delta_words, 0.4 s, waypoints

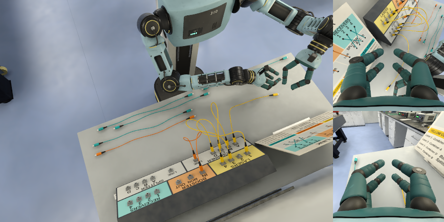R 498 976 580, 94 33 11, 12 0 -99, 14, tips 19 -15 131, 19 15 131, -19 15 131, -19 -15 131. L 449 776 441, -44 70 -56, -78 0 62, 20, tips 19 18 131, 19 -18 131, -19 -18 131, -19 18 131. Base. Camera 1075, -3 92 39, 100 3 0

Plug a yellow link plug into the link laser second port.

R right 16 down 44 near 45 tipaway 0 open 1t500500500i500500500m500500500r500500500 L right 0 tipaway 0 close 1m500500500r500500500 B500500500
